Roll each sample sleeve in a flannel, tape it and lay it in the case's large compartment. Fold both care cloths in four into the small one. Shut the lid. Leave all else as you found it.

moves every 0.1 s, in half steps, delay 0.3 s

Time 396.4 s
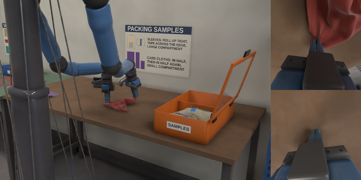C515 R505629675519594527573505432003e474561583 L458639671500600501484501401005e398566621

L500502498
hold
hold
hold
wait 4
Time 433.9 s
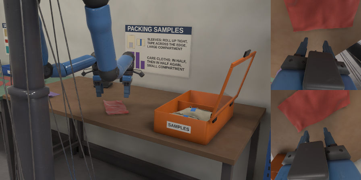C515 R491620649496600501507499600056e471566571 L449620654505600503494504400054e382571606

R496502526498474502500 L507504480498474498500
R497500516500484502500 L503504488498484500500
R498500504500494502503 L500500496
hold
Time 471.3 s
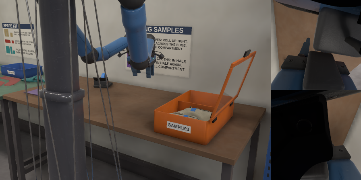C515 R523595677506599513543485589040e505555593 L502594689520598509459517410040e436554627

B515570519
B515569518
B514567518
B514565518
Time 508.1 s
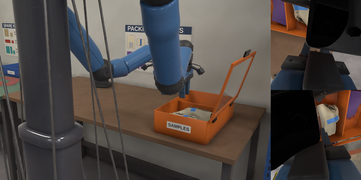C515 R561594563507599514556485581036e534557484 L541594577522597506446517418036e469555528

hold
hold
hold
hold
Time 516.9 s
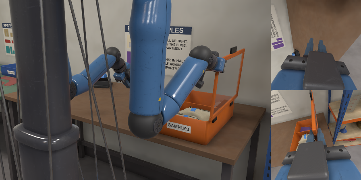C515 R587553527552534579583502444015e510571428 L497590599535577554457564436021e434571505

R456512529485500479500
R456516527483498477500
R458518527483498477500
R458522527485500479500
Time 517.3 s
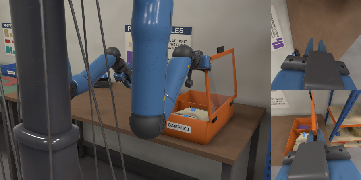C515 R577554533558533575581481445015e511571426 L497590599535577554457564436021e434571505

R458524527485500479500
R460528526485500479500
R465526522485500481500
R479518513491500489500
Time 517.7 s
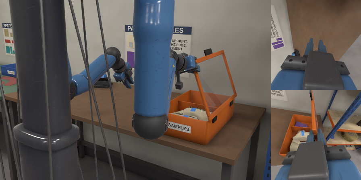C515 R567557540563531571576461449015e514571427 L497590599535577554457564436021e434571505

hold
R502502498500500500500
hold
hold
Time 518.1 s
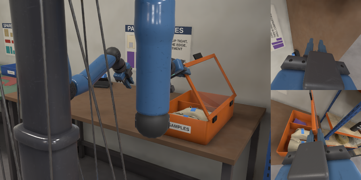C515 R560562545568528568570446453015e515572429 L497590600535577554457564436021e434571505

R488512507493500492500
R471524520487500481500
R464530524485500477500
R465532522485500479500
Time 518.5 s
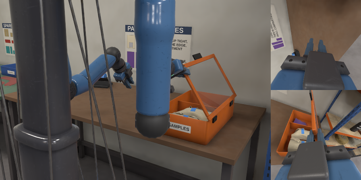C515 R559562545568528568569445454015e515572430 L497590599535577554457564436021e434571505

R467536522485500479500
R469538522485500479500
R471538520485500479500
R473540518485500479500
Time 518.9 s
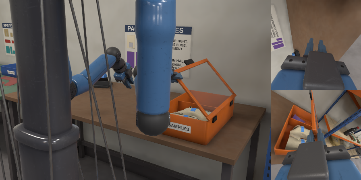C515 R552570550573523565558429461015e515572434 L497590599535577554457564436021e434571505

R473542518485500479500
R475544518485500479500
R477544517485500477500
R479546515483500479500
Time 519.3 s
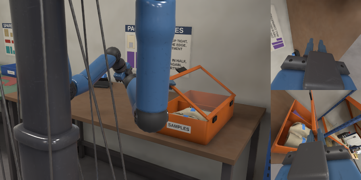C515 R545579555576518562544416470015e514572439 L497590599535577554457564436021e434571505

R481544513485498481500
R485542511487498481500
R487538509489500483500
R490532507491500487500
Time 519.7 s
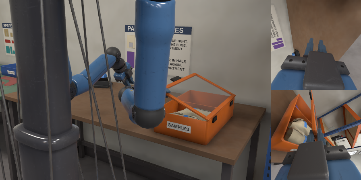C515 R541589558579512560529406480015e513571445 L497590599535577554457564436021e434571505

R492528507491500489500
R494526506493500490500
R494520506493500492500
R496516506494500494500
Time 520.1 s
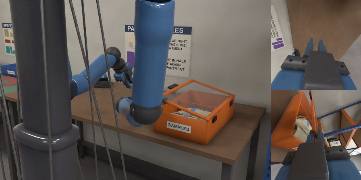C515 R538598559580506560517402488015e511570450 L497590599535577554457564436021e434571505

R496510504496500496500
R498506504498500498500
R498502504
hold
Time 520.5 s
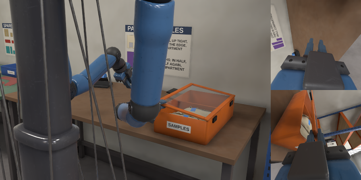C515 R538603560580504559510401493015e510569453 L497590599535577554457564436021e434571505

hold
R498496504500500500510
R498496504500500500508
hold
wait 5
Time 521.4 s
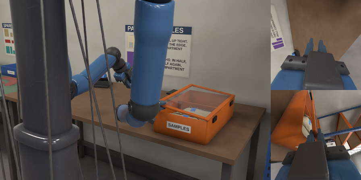C515 R538603560581503559509401494015e510569454 L497590599535577554457564436021e434571505

hold
hold
R500500498
R497500492
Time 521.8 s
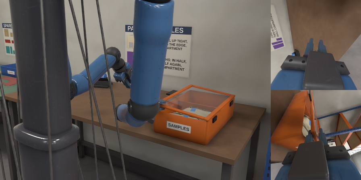C515 R537603560580503559509401494023e509569455 L497590599535577554457564436021e433571505

R493502486
R491504483
R491506485
R491506487
R493506490
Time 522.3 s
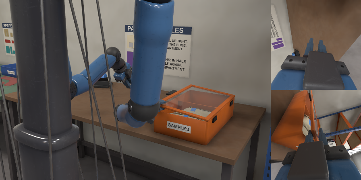C515 R536603559581504559509401494023e510569454 L497590600535577554457564436021e434571505

R495506490
R493504488
R491502483
R487500479
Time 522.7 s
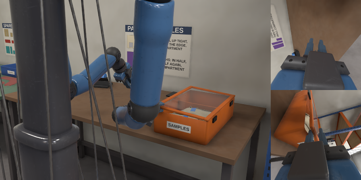C515 R535605556580504559509401494023e509570452 L497590599535577554457564436021e434571505

R480496473
R476492464
R474488462
R478488465
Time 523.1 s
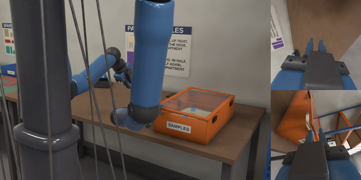C515 R533606553580504559509401494023e510570450 L497590599535577554457564436021e434571505

R487494479
R496498494
hold
hold
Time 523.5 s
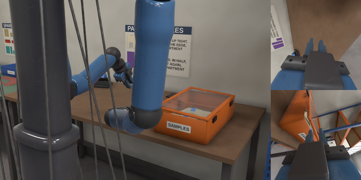C515 R527603545580504559509401494023e511571443 L497590599535577554457564436021e434571505

L540500503500500498496
L580500503502500498493
L590502504
L586502503500500500489
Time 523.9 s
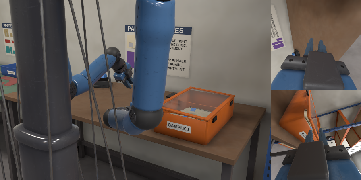C515 R527603544580504559509401494023e511571443 L498590599535577554458564436021e434571505

L580502503500500498500
L576504503
L570504502
L566504504502500498500
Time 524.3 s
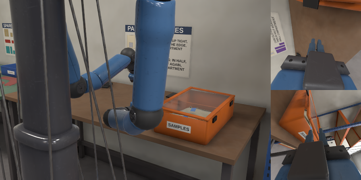C515 R527603544581504559509401494023e511571443 L518591600535576555458565437009e442568512

L564504506
L560506506502502500491
L554506505
L550508507500500498500
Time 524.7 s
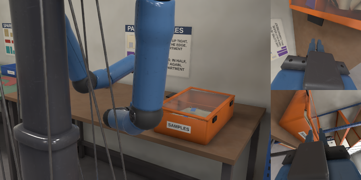C515 R527603544580503559509401494023e511571443 L533592601536575556459566437009e452565517

L548510509
L546514509
L544520509
L540524509
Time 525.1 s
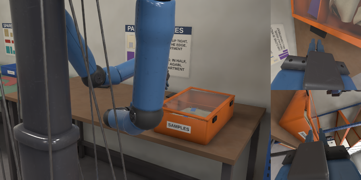C515 R527603544580504559509401494023e511571443 L545594603536574556459567438009e460560521

L530524508
L518522505
L508518503
L502514500
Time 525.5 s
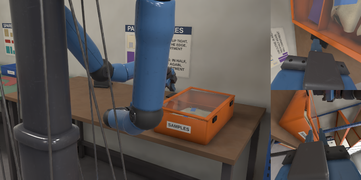C515 R527603544580504559509401494023e511571443 L555599605536574556459567438000e468555525

L500512500
L498514498
L498512500
L500512500
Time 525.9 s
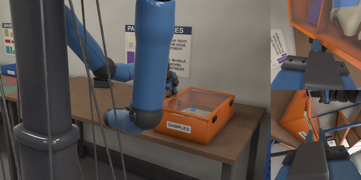C515 R527603544580504559509401494023e511571443 L556603606537574556459567438000e470553526

L500512500
L500514500
L500514500
L500510500
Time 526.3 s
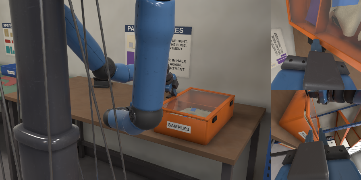C515 R527603544580503559509401494023e511571443 L556605606537574556459567438000e470553526

hold
hold
L500508500
L500510500
hold
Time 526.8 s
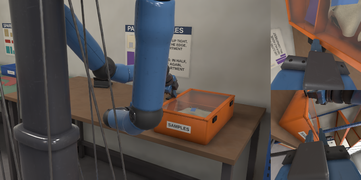C515 R527603544580503559509401494023e511571443 L556607606537574556459567438000e471553526

L500512500
L500514500
L500516500
L500518500
L500520500
hold
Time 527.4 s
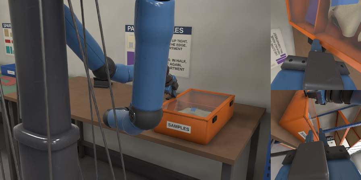C515 R527603544580503559509401494023e511571443 L556607606537574557459568439000e471552526

hold
L500510498
L498500498
L498488496
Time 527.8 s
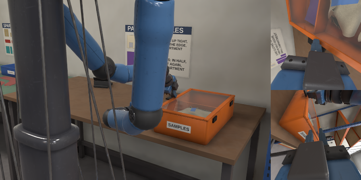C515 R527603544580503559509401494023e511571443 L556607606537573557460568439000e471552526

L492474496500500502515
L477454490
L455446487500500500530
L437448486
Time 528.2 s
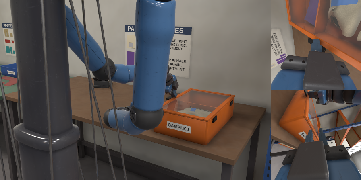C515 R527603545581504559509401494023e511571443 L556605606537574556459567438000e470553526

L425456487500500500537
L423470489498500500500
L425482489498500502520
L427488487498500502500
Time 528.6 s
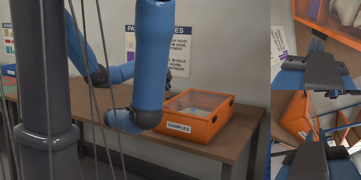C515 R527603544580503559509401494023e511571443 L545594603537574556459567438016e462559522

L425490489498498502507
L420492491498500502500
L420494491498500502506
L418494491498500502500
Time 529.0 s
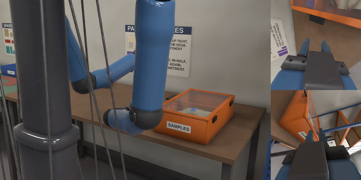C515 R527603544580504559509401494023e511571443 L528590600536575555458566437049e451565516

L416494491498500502507
L414496493496498502500
L414498493498498502507
L412500492498500504500
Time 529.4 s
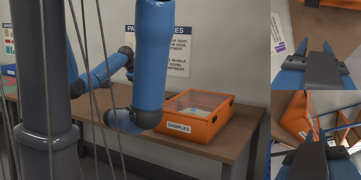C515 R527603544580503559509401494023e511571443 L510589598535577554457564436062e441569510

L416500493
L448498497
hold
L500500502
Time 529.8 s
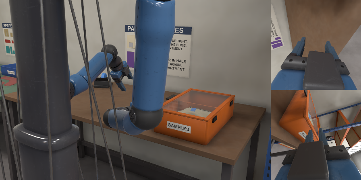C515 R527603544580503559509401494023e511571443 L490588596534578552457562435070e432571503

hold
R502496496500500500516
R508482474 L500500498
R515466453500500500531
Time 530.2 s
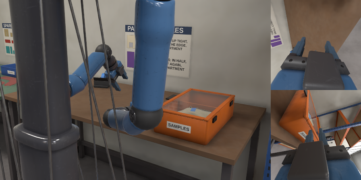C515 R527603544580504559509401494023e511571443 L486588596534578552456562435070e430571501

R520458443
R522460441502500500540
R522460443502500500538
R519462447
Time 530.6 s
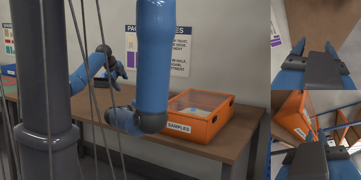C515 R529598538580504559509401494025e514572436 L486588596534578552456562435070e430571501

R512476469
hold
R500500500
hold
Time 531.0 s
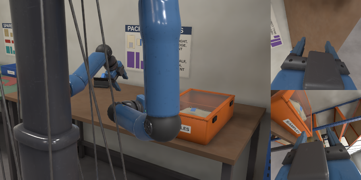C515 R534590526580504560510401494070e521571422 L486588596533578552456562435070e430571501

hold
hold
hold
hold
hold
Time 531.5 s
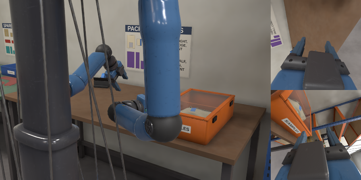C515 R534590525580503559509401493070e522571421 L486588596533578552456562435070e430571501

hold
hold
hold
hold
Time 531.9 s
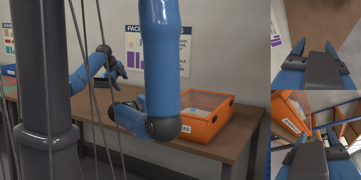C515 R534590525580503559509401493070e522571421 L486588596533578552456562435070e430571501

hold
hold
hold
hold
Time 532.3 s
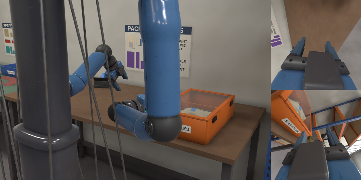C515 R534590525580503559509401493070e522571421 L486588596533578552456562435070e430571501

done
